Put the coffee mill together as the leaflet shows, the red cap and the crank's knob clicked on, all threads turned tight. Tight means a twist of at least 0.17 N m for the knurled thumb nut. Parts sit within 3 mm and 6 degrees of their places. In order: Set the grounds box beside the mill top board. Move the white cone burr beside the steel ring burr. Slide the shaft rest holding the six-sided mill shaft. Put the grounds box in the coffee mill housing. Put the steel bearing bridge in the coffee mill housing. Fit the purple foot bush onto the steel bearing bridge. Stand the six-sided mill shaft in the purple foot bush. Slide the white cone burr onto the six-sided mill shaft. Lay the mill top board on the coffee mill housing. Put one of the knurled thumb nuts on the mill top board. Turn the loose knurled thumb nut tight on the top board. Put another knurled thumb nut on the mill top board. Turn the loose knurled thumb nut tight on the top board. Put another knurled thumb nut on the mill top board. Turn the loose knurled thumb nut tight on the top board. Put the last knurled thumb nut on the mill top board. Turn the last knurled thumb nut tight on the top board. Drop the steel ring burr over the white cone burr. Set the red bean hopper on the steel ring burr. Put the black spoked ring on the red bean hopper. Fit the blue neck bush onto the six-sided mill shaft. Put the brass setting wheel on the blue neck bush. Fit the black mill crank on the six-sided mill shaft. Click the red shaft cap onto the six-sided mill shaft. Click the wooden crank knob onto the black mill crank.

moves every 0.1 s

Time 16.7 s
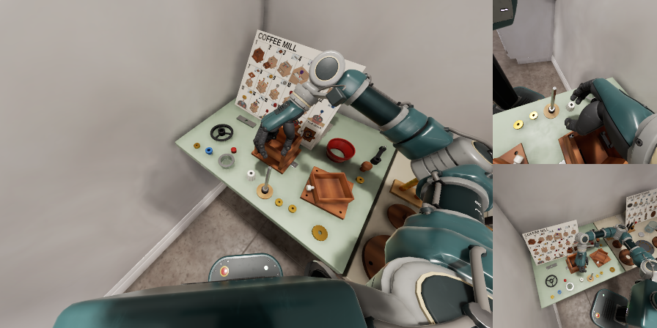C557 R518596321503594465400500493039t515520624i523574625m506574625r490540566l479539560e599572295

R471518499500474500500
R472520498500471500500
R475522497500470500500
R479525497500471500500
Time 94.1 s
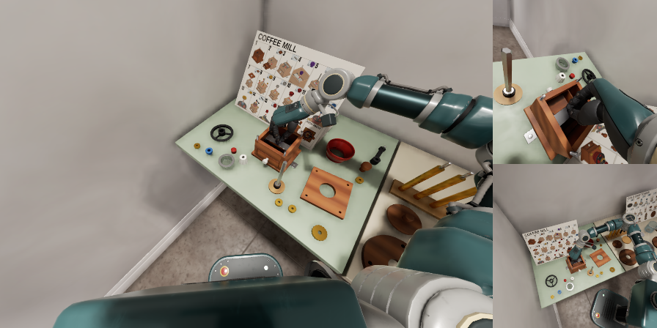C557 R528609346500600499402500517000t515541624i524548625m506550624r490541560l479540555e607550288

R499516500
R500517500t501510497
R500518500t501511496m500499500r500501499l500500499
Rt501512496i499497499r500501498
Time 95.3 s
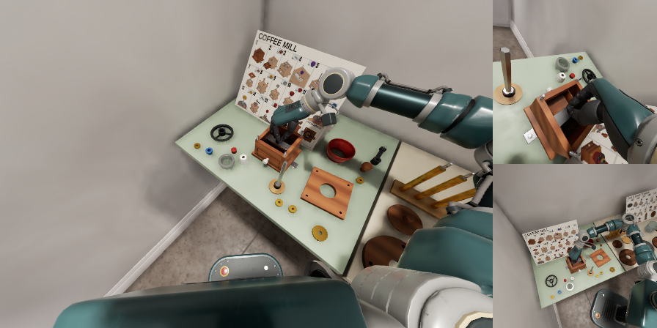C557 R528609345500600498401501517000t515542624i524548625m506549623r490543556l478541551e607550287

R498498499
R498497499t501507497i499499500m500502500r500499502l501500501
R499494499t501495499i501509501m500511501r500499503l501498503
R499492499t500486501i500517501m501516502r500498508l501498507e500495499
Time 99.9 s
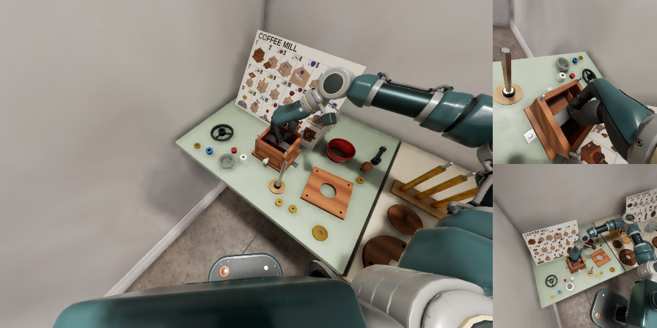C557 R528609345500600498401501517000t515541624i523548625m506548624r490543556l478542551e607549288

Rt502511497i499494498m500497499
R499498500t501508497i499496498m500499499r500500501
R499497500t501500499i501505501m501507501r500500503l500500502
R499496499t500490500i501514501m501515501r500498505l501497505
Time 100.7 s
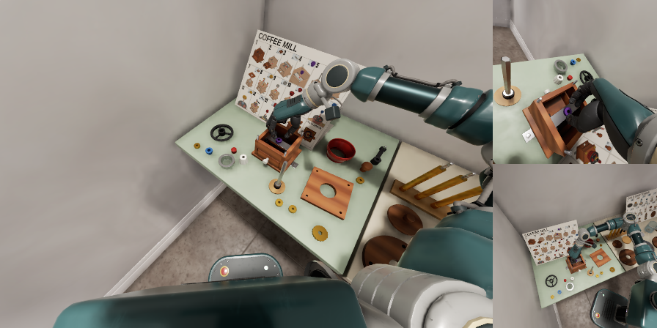C557 R528603346500600499401500517023t515528624i524566626m506566625r490540565l479539559e607548287

R499489499r500500501l500500501
R499495499
hold
hold
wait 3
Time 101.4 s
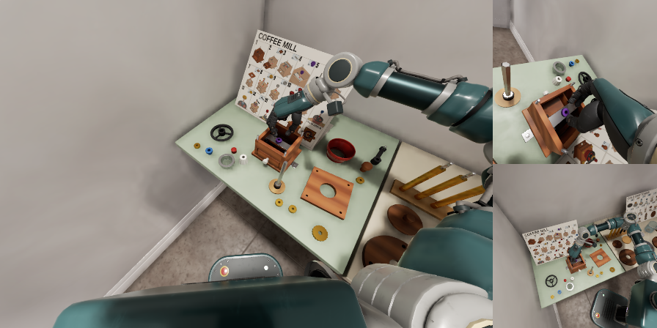C557 R528601346500600499401501517024t515527624i524566626m506566625r490540566l478539560e607547287

R499502500t500504500i500493499m500495500
R499504500
R499506500t500504500i500494499m500495500
R499507500t500504500i500495500m500495500
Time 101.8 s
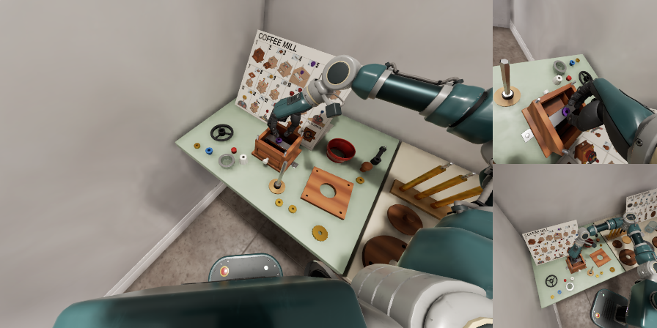C557 R528603346500600499401501517014t515531624i524559625m506561625r490540566l478539560e607547287

R499507499m500495500
R499507499t500503500i500496500m500495500
R499507498t500504500i500495500m500495500
R499507499t500504500i500495500m500495500
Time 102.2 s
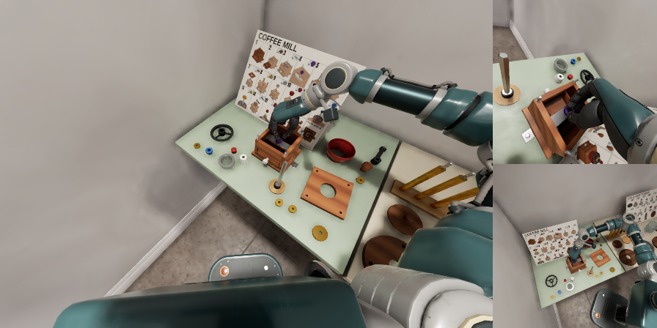C557 R528606346500600499401501517004t515536624i524554625m506555625r490540566l478539560e607548287

R499506499t500504500i500496500m500495500
R499505499t500504500
R499505499t500504500
R499505499t500504500
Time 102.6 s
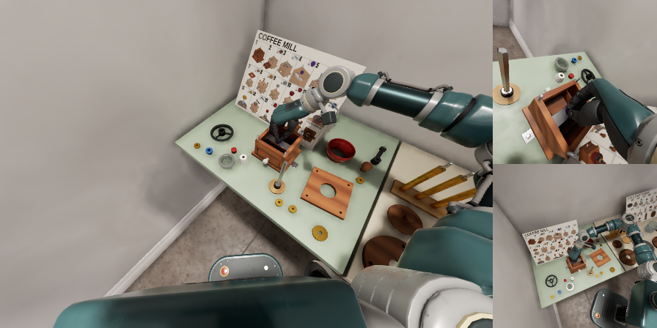C557 R527608346500600499401500517000t515540624i524551625m506551625r490540566l478539560e607549288

R500504499t500503499i499498499m500498499
R500505499t502516494i498493497m500492496r500500498l501501498e499499501
Rt503521491i497490496m499489494r500500497
Rt501513495i498494498m499493497l501501497
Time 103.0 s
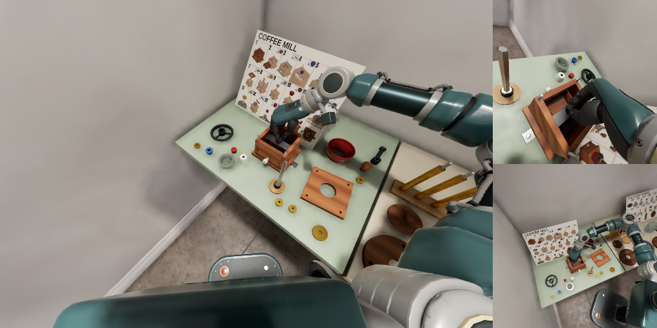C557 R528609346500600499401500517000t515542624i523549625m505548624r490540564l479540558e607549288

Rt501506498i499497499m500498499r500500497
Rt501505498l500500498
Rl500500499
Rt501507498
Rt501508497r500500501
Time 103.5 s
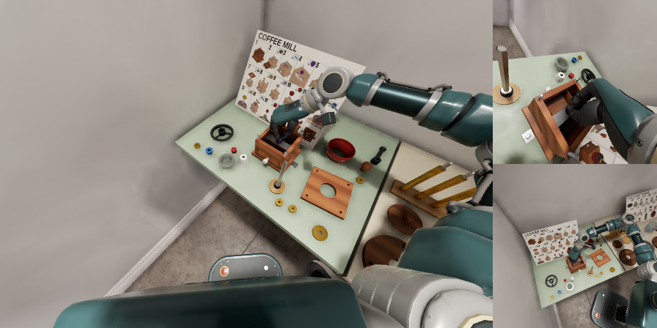C557 R527609346500600499401500517000t515541624i523548625m506549625r490540562l479540556e607549288

Rt501509497m500497498
Rt501511497i499497499r500501500
R500506499t502512496m499496498
R500509499t502513495i499496498
R500513499t502514495i499495498m499495497
R500516499t502515494m500494497r500500499
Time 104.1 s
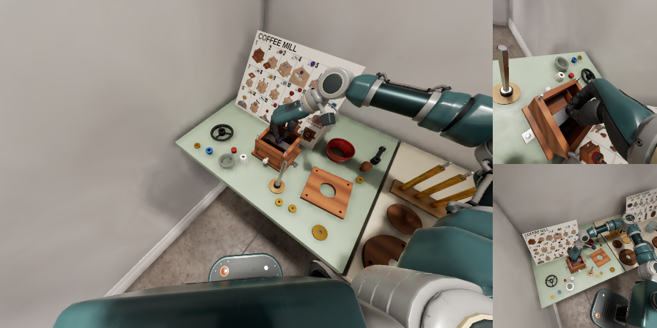C557 R527609347500600500402500517000t515541624i524548625m505548624r490541562l479540556e607549289

R500519499t502516494i498494498
R500521498t502517493i498494497m500494497l500500499
R500522498
Rt502519492i497493497m499493496
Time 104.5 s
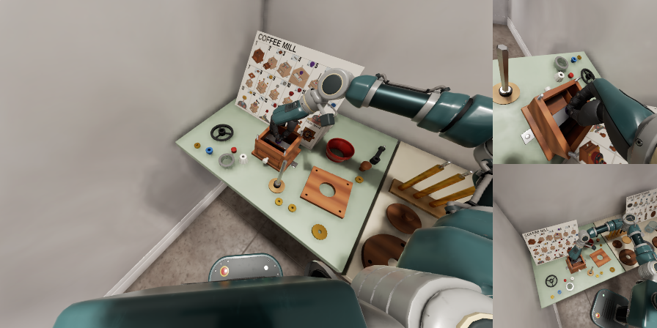C557 R527609348500600501402500518000t515541624i524548624m506547624r490541561l478540555e607549289

Rt502520492r500500499
Rt503521491i497492496m499493495
Rt504522490i498491496m499492495r500501499l500501499
Rt504523490
Rt504524489i497490495m499492495r500501499
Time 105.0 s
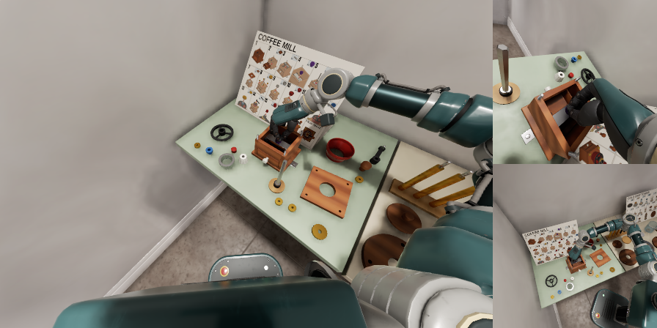C557 R527609348500600500402500518000t515541624i523547624m505546623r490542560l478541554e607549290

Rt503525488m500492495
R500521499t504526488i497490495m500492495
R500516500t504524489m500491495l501500499
R500510500t504519492i499492497m501495497
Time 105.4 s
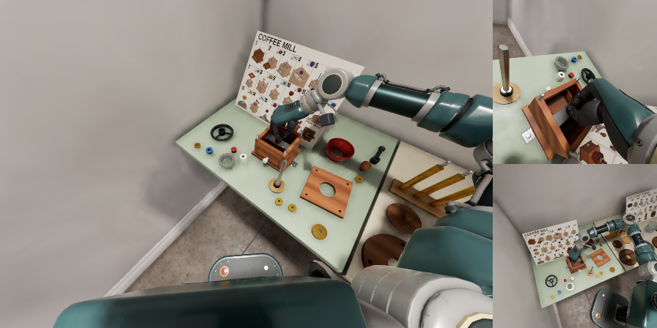C557 R528609348500600500402500518000t514542623i522547624m504545623r490542559l478541554e607549290

R499504499t503517493i499494497m501496498
R499500499t503519492i498494497l500500501
R499498499t503520492i498493497m501495497
Rt503520491
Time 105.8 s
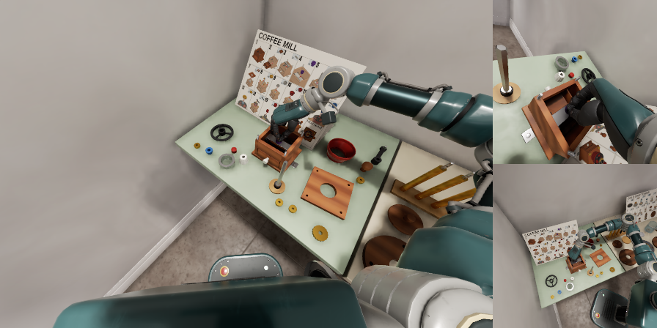C557 R528609346501600499402501517000t515543623i523548625m506546623r490542559l479541554e607549288

R499498498t502521491i497490496m499493496
Rt502521490i497489495m498493495
Rt502523489i497488494m498492495
Rt502524489i496488494l500500499
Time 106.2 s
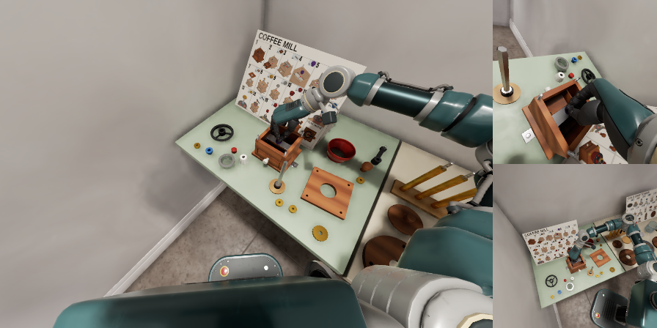C557 R528608346500600499401501517000t516544623i524549625m507546623r490542559l479541554e607549287

Rt502523489
R499498499t502510495i497495497m502500499r500499501l501499501
R499495499t502491501i502506500m502510502r500499504l500500502
R499491499500496500500t500478503i503517502m502520503l501498504
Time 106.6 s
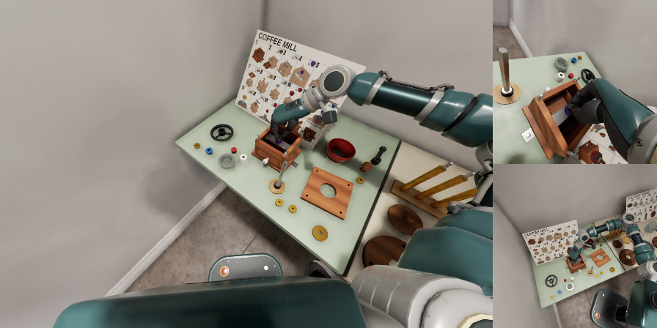C557 R528608346500600499401501517000t515549621i524552625m505547622r490541560l479540555e607549287

R499488499500491500500t499477503i502515501m500520504r500500504l501498503
R498487498500483500500i500510500m501515503l501498503e492496510
R498487497500475500500r500500502l500500502e488496515
R498489496500467500500e485498518
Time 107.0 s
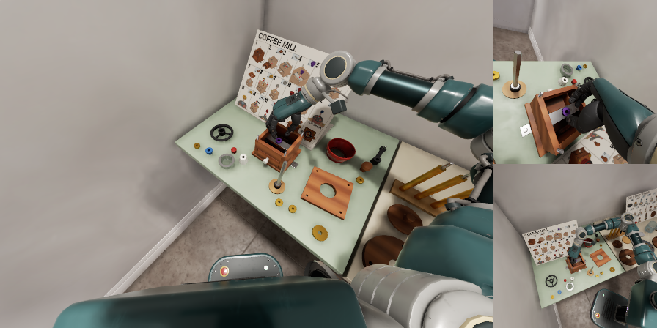C557 R528603346500600499400500500024t514528624i525567626m505566626r490541564l479538558e604547291

R499491496500463500500r500499501
R499493496500461500500t501501501i499499500r500499501l500500501
R498495496500461500500
R498497495500462500500e475499523
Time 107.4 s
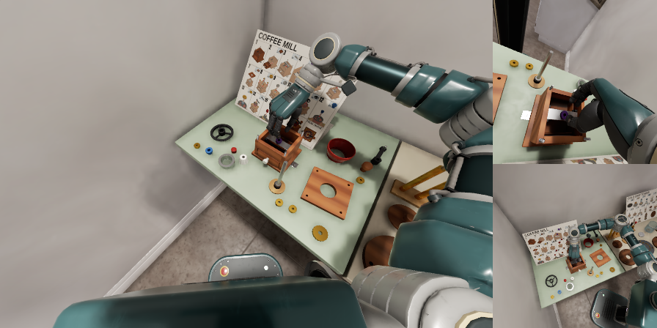C557 R527600345500600499414500450025t515527624i524567626m506567626r490540566l479539559e596548300

R498499495500463500500e476497520
R499499495500465499500
R499500495500468499500
R498500496500474500500
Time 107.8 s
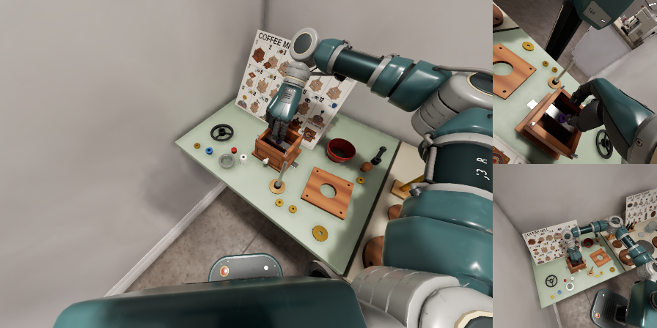C557 R527599343500600499454500411024t515528625i523566626m506567626r490540566l479539560e587547307

R498500497500481500500
R499500498500489500500
R500500499500495499500
R499500499500498499500
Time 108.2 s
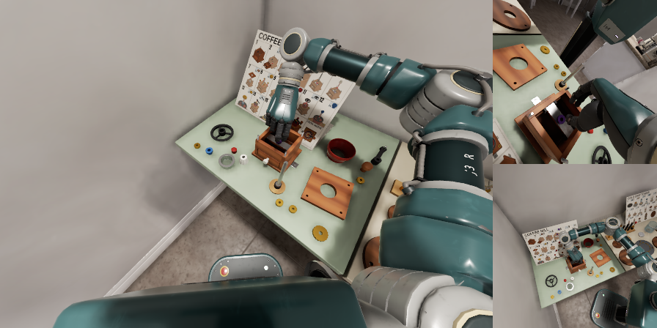C557 R527599342500600499472499404024t515528625i523566626m506567626r490540566l479539560e584548309

hold
hold
hold
hold
R500505502t500496500i500504500m500504500
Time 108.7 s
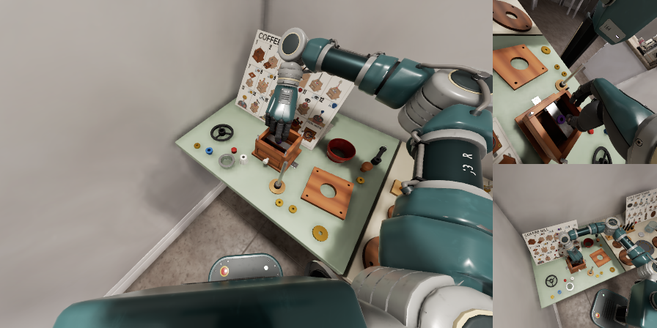C557 R527599342501600499473499404024t515528625i523566626m506567626r490540566l479539560e584548309

R500510506
R500513508e494504504
R500513508e494504504
R500512505e496503502
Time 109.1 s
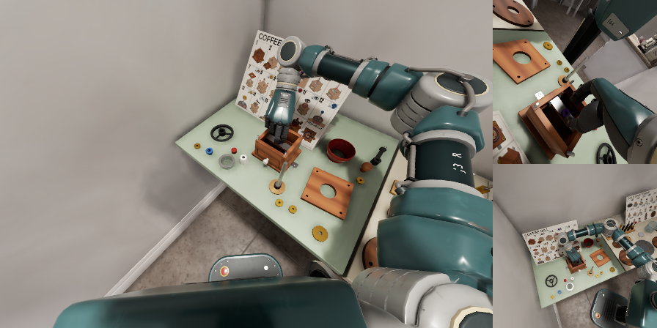C557 R528605346501600499472499404031t515524625i523570626m506570626r490540566l479539560e582550311

R499513501
R499512499
R499511499
R500509499
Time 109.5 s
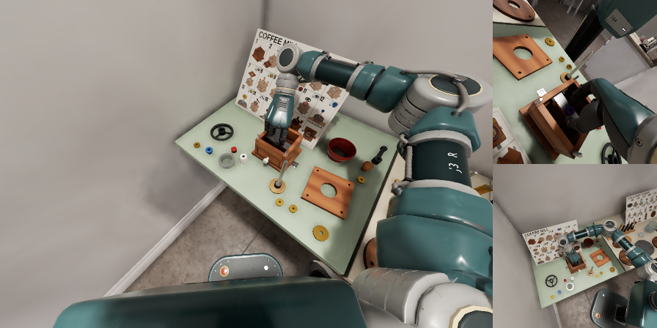C557 R527609346501600499473499404031t515524625i523570626m506570626r490540566l479539560e581551311

R499505499
R499502499
hold
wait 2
Rt500507500i500494500m500494500
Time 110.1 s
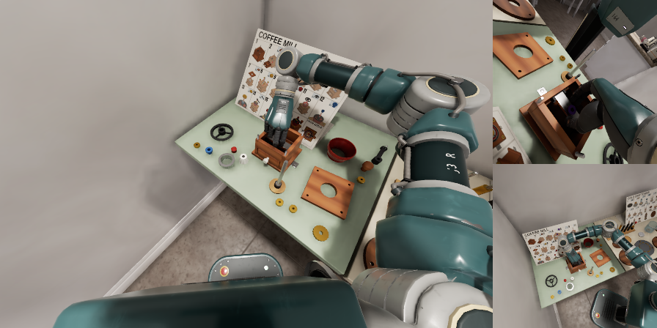C557 R527610346501600499473499404031t515524625i523570626m506570626r490540566l479539560e581551311

hold
Rt500507500i500493500m500494500
Rt500506499i500498499m500494499
Rt500501499i500498499m500494499
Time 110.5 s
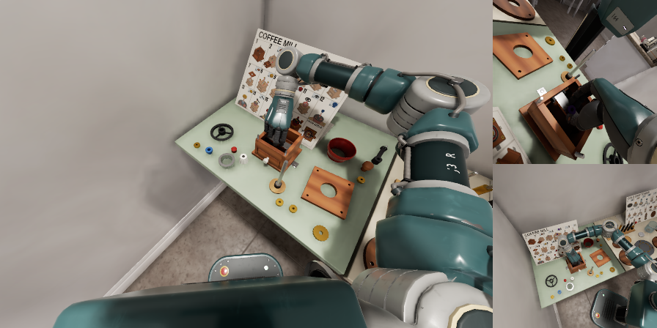C557 R527610346501600499473499404019t515530625i524566626m506563626r490540566l479539560e581551311

Rm500494500
Rt500503499i500496499m500499499
Rt501509498i499494499m500497498r500500499l500501499
Rt501514497i499492498m500495497r500500497l501500497
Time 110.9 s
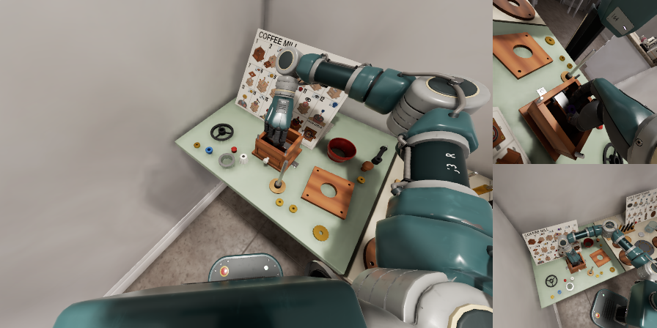C557 R527610346501600499472499404018t515531624i524566626m506561625r490540566l479539559e581551311

Rt501515495i499491497m500494497
Rr500500497l501500497
Rt501513496r500500497l501500497
Rm500493497
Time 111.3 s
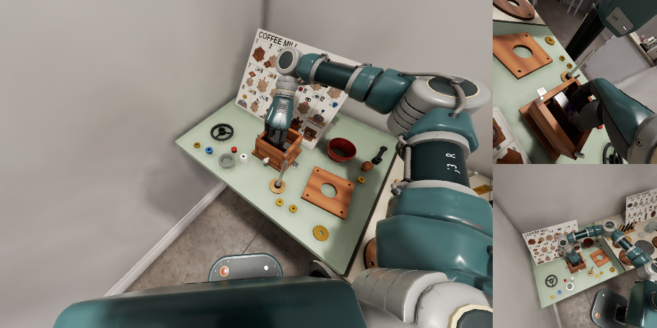C557 R527610346501600499472499404015t516534623i524567626m506562625r491540561l480539555e581551311

Ri499490498r500500497l500500498
hold
R500499499t500511497r499500497l500501498
hold
R501498499
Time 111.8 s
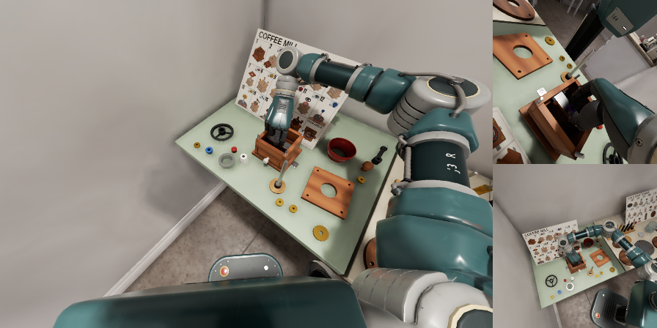C557 R528610346501600499472499404015t516534624i524566626m506561625r490540558l479540553e581551311

R500496499i499490497r500501499l500501499
hold
hold
R500498499r500501499l500501499
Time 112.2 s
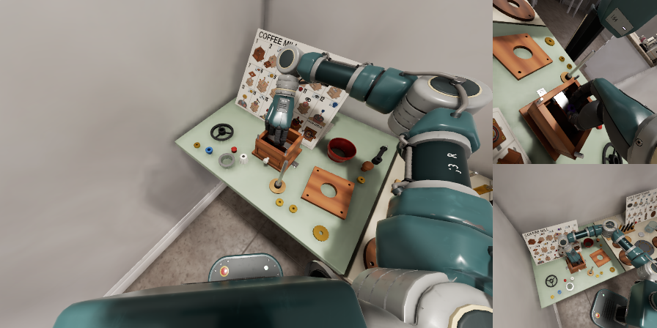C557 R528609346501600499472499404015t516534624i524566626m506561625r490540557l479541552e582551311

hold
hold
Rr500502499
hold
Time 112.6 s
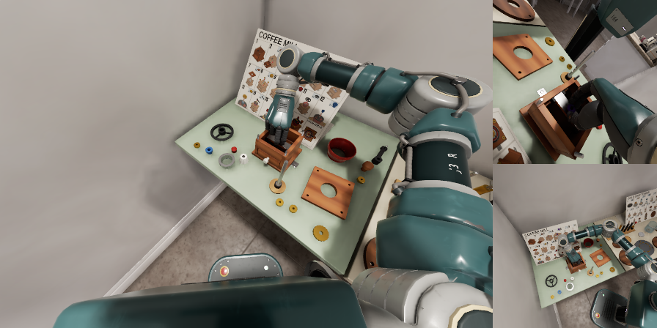C557 R528609346501600499472499404013t516534624i524563625m506561625r490542556l478542551e582551311

Rt500510497i499495499
Rt500508498i499496499m500495499r499501500
hold
hold
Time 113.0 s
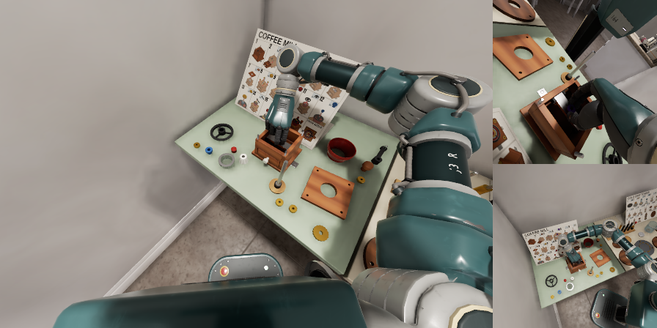C557 R528609346501600499473499404014t516533624i524563625m507561626r490543556l478542551e581551311

R499497499m499495498
R499495499
R499492499
R499491499
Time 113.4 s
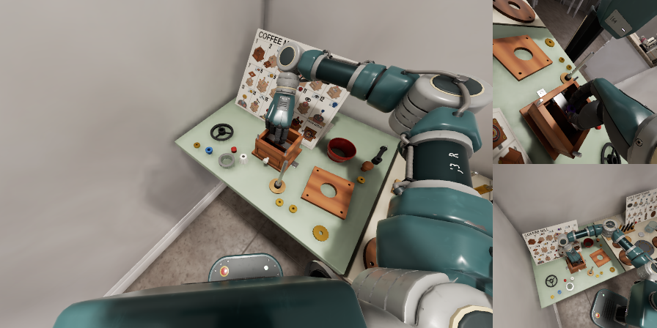C557 R528607346501600499473499404014t515533624i524563625m506561625r490543556l478542551e581550311

R499490499
R499491499
hold
R499499499t500506498i500497499
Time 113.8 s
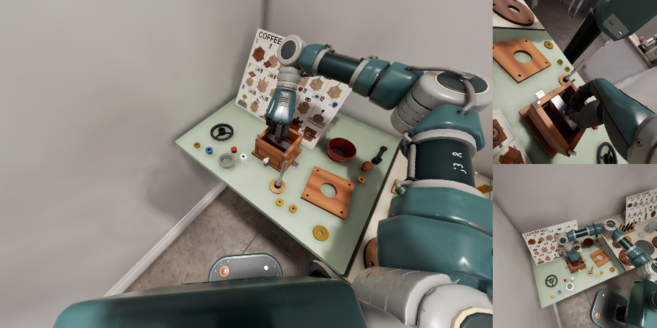C557 R528604346501600499473499404003t516540622i523560624m506557624r490543556l478542551e582549311

Rt500504498i500497499m500498499
Rt499494502i501502501m501501501r500497510l501497509
Rt499496503i501500502m501499502
Ri500499502m500499502
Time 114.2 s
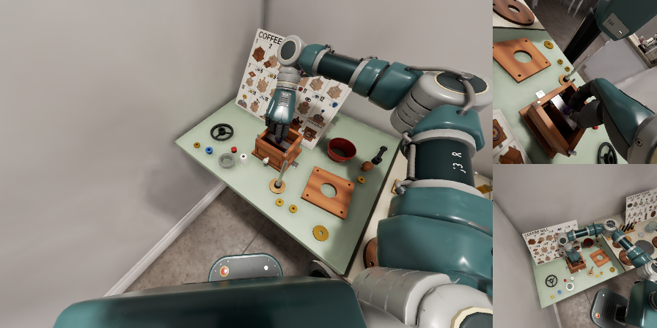C557 R528604346501600499473499404005t515538623i524560625m506556625r490540563l479539558e581549311

Rt500502501i500496500m500496501
Rt500504500i500494499m500495500
Rt500505500i500494500
Ri500495500
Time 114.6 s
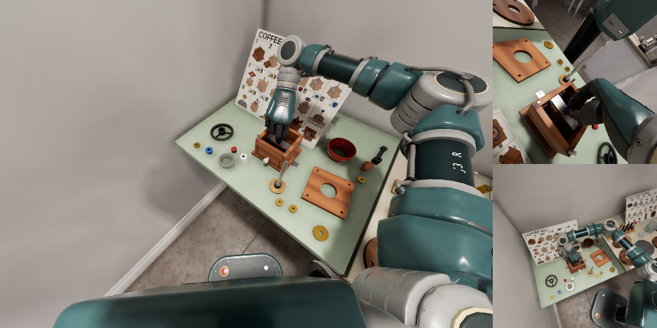C557 R528604346501600499473499404000t515541624i524554625m506552626r490540566l479538560e581549311

Rt500503499i499499499m500497499
R499500498t501512496i498495498m499493497r500500499l500501498
R497502497t501505498i499499499m500497498r500500497l501500497
R496503495l501500497
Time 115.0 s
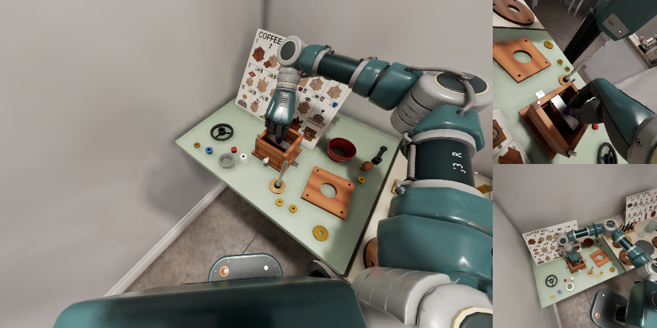C557 R527605346501600499473499404000t515543624i523552625m506551626r490540565l479539558e582550311

R497503496r500500497l501500497
R499502498t500504499r500501497
R499501499m499497499l500501499
Rl500501499
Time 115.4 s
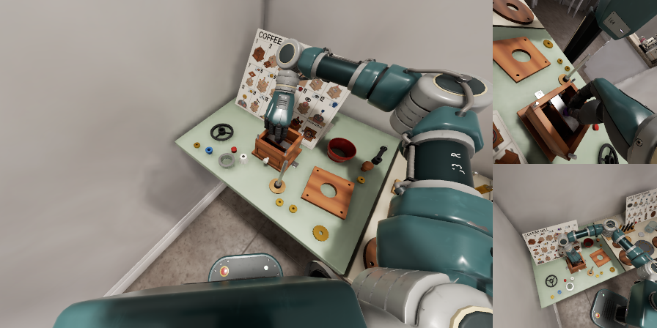C557 R527606345501600499473499404000t515543624i523552625m507551625r490541561l479539555e582550311

hold
hold
R499501499
R499503499
R500503499
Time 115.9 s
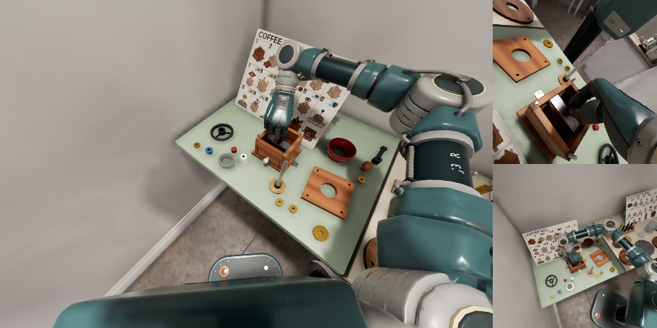C557 R527606345501600499473499404000t515543624i523552625m506551626r490541561l479540555e582550311

R501503500
R501502500
R501502500
R501501500
